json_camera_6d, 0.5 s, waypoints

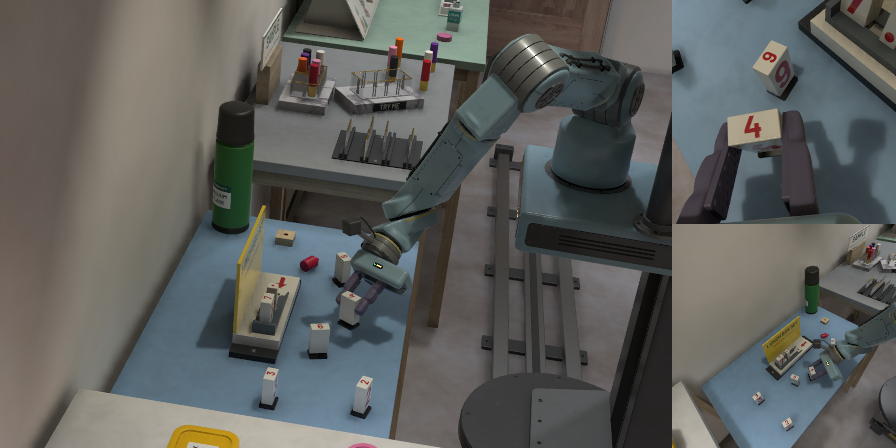R 16 124 1850, -58 74 -34, -77 -36 53, 29. Camera 1053, 9 -88 -47
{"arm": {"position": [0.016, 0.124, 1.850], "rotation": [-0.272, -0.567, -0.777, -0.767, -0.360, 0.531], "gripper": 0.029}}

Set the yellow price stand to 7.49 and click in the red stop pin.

{"arm": {"position": [-0.030, 0.084, 1.895], "rotation": [-0.449, -0.709, -0.544, -0.271, -0.472, 0.839], "gripper": 0.019}}
